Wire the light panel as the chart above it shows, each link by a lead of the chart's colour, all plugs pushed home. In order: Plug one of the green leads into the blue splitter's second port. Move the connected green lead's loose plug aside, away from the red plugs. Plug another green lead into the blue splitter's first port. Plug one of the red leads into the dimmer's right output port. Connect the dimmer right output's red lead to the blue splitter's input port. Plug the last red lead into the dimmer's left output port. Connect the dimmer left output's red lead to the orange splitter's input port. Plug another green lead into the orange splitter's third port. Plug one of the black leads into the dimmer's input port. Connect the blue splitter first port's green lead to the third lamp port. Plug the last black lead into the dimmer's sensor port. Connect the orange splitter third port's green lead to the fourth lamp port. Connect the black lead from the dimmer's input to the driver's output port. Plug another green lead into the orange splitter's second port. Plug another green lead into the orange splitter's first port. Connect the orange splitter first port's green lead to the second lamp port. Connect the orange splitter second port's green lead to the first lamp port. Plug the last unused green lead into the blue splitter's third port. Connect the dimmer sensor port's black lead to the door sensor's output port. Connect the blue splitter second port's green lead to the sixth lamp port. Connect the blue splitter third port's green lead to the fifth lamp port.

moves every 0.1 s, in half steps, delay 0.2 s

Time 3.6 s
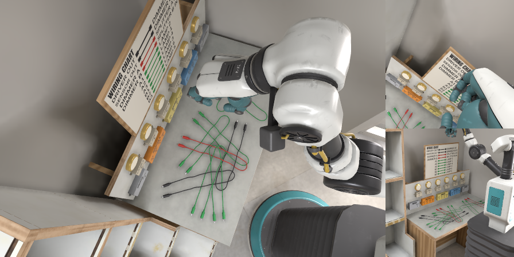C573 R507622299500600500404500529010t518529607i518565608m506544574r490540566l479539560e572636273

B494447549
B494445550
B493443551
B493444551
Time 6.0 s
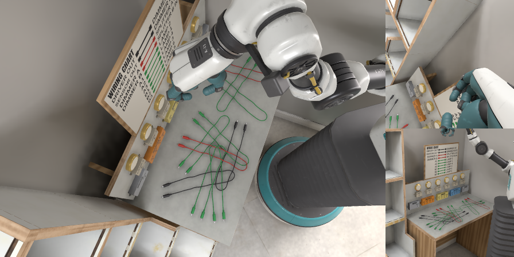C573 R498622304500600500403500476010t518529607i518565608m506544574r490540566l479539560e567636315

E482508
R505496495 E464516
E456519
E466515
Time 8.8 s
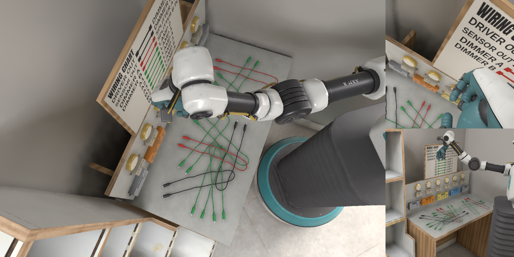C573 R480681316521595476417530546010t518529607i518565608m506544574r490540566l479539560e555678319

R513672559508566487500
R522668568510570491500
R532662578511576496500
R537650587515576499500
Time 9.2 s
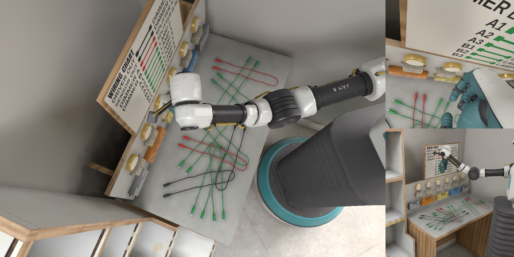C573 R481713326518594471446534577010t518529607i518565608m506544574r490540566l479539560e558700323

R542638589516576503500
R545624593517574507500
R551612591520570510500
R555602591523566512500
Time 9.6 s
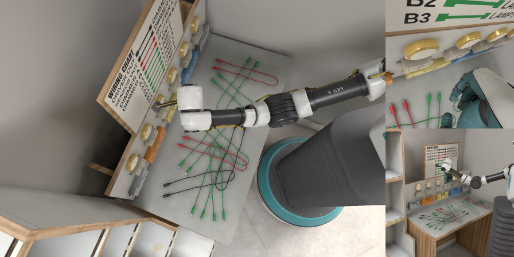C573 R487742342504596474489527596010t518529607i518565608m506544574r490540566l479539560e565719330

R558590588523562513500
R559580584523556513500
R559568578523552513500
R557558572523546513500
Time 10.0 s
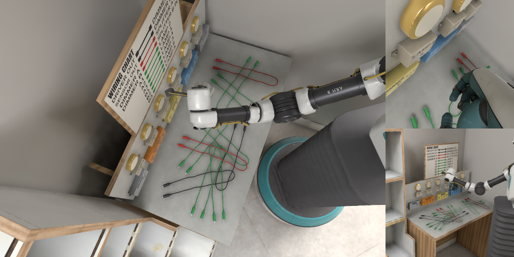C573 R496761360487599489528514595010t518529607i518565608m506544574r490540566l479539560e574732338

R555548566523540513500
R550540557521534512500
R545532548518530511500
R541524541516524510500
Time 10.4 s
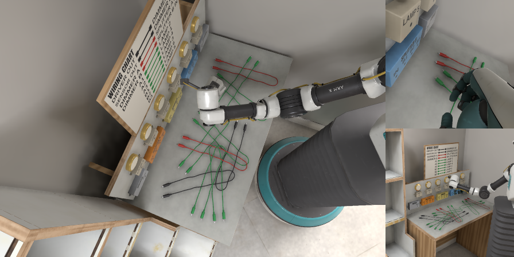C573 R506772374479597508554505584010t518529607i518565608m506544574r490540566l479539560e582740344

R534518533513520508500
R527512525511514507500
R518506517508510506500
R511502507
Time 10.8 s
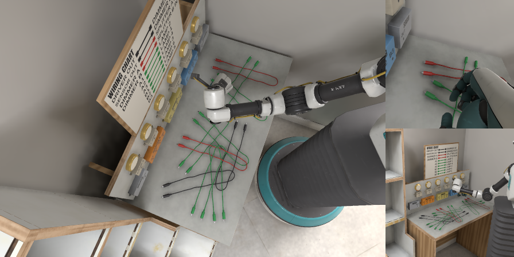C573 R512777382475594521566501575010t518529607i518565608m506544574r490540566l479539560e587743348

hold
hold
R502496499
R502496499
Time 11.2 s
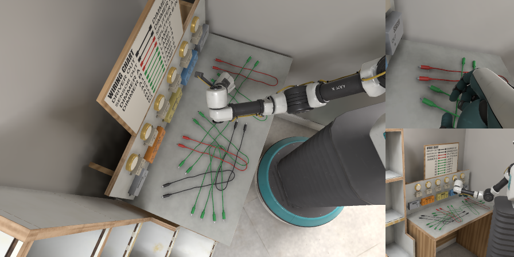C573 R514778384474593525568500573010t518529607i518565608m506544574r490540566l479539560e588744348

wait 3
R499496498
hold
hold
R504496499
hold
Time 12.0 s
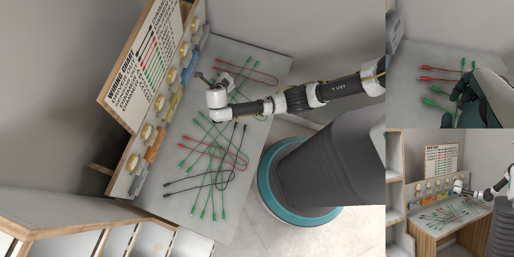C573 R513778384474593525568500573010t518529607i518565608m506544574r490540566l479539560e588744348

R503498501
R501518515500502500500
R499542528500504500500
R498560539500504500500
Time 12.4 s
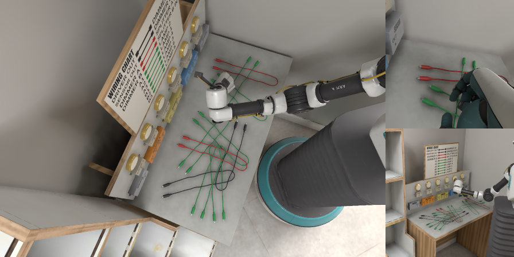C573 R513779385474593525568500573010t518529607i518565608m506544574r490540566l479539560e588744349

R497564541498504501500
R497564543500504500500
R498562540501504502500
R500548527501504502500
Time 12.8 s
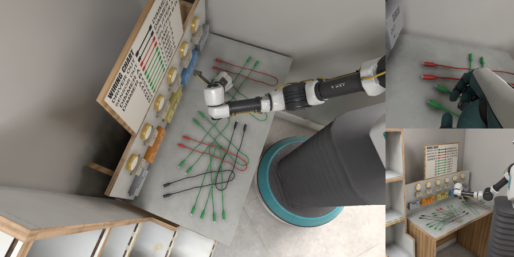C573 R512791393475594525570500571010t518529607i518565608m506544574r490540566l479539560e586742351

R502528512
R499510498
R498502494
R498502494
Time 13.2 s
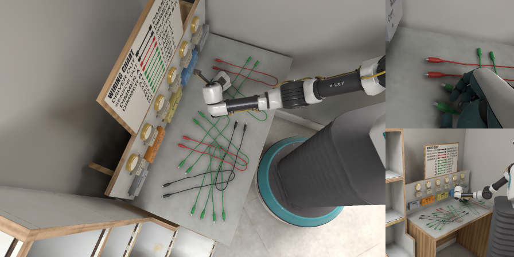C573 R512799396475593525572500570010t518529607i518565608m506544574r490540566l479539560e584740351

R501504497
R503506497
R501502497
R502500499
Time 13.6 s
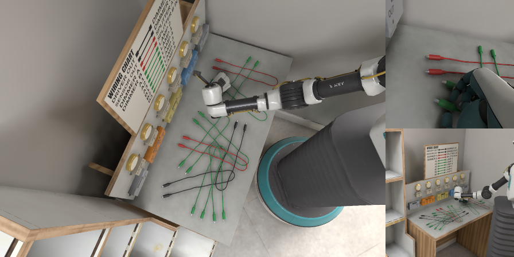C573 R512800396475593525572500570010t518529607i518565608m506544574r490540566l479539560e583740351

R502498499
hold
hold
R504498499
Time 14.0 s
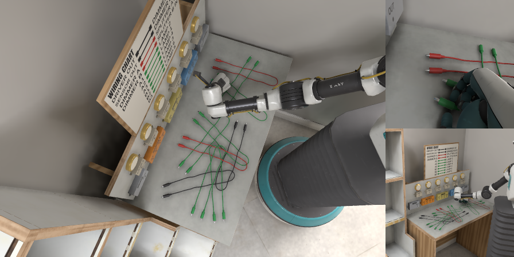C573 R512801396475593525571500570010t518529607i518565608m506544574r490540566l479539560e582740350

R504500499
hold
R501498497
hold
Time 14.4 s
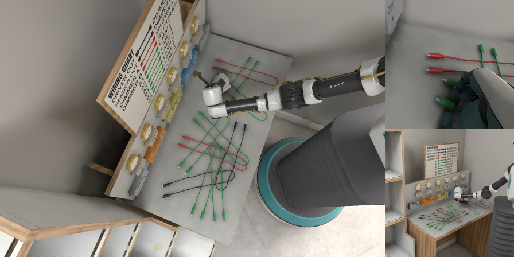C573 R512801396475593525571500570010t518529607i518565608m506544574r490540566l479539560e583740350

hold
Rt499500500
R502498499
R502500499
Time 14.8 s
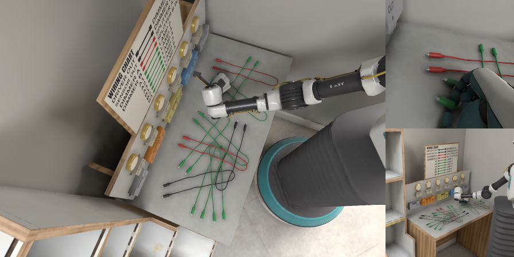C573 R512801396475593525571500570010t518529607i518565608m506544574r490540566l479539560e582739350

R504502499t500499500
hold
R504502499
Rt499499500
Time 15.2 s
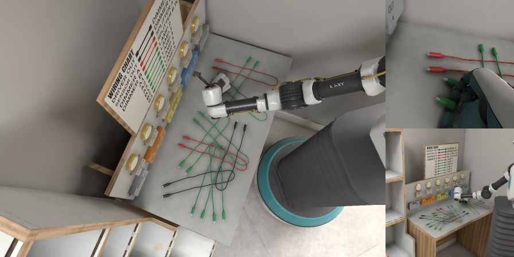C573 R512801396475593526571500570010t518529606i518565608m506544574r490540566l479539560e582739350

Ri499500500
hold
hold
hold
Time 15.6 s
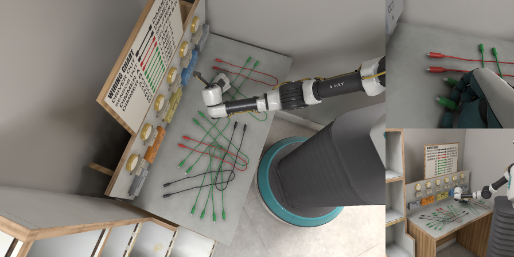C573 R511802396475593526571500570010t517529606i518564607m506544574r490540566l479539560e582739350

Rt500504501i500496501
hold
Ri500495500
Rt500503500i501495500
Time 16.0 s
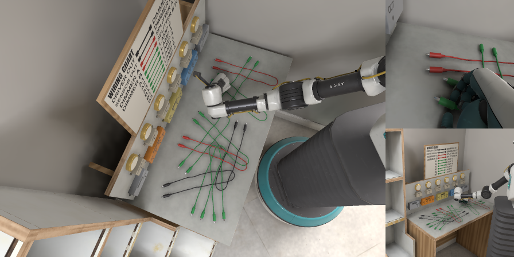C573 R512801396475593526572500570007t518531606i518562608m506544574r490540566l479539560e582739350

Ri501495500
Rt500502500i501495500
Rt500498500i500499500
Rt500502498i500497498m500500499r500500498l500500499
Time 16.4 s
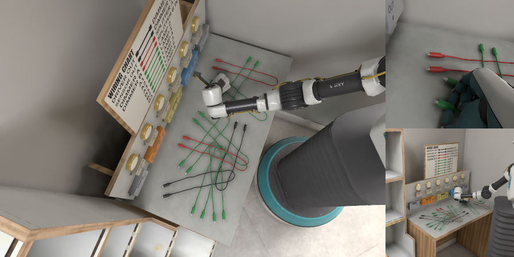C573 R511801396475593526571500570002t518533606i519558608m506544574r490540566l479539560e582739350

Rt500506496i501494496m500500497r500500497l500500497
Rt500509496i501493496
Rt500507497m500500497r500500497l501500497
Rt500508497i501492497m500500497r500500497l501501497
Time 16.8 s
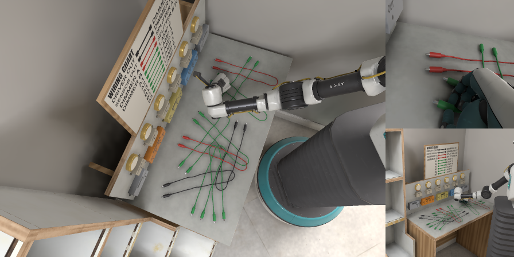C573 R512802396475593526572500570001t518535605i519557606m506544572r490540564l479539557e582739350

Rt501508497m500500497
Rm500500497r500500497l500500498
Rm500500497l500500498
Rm500500497r500501497l500500498
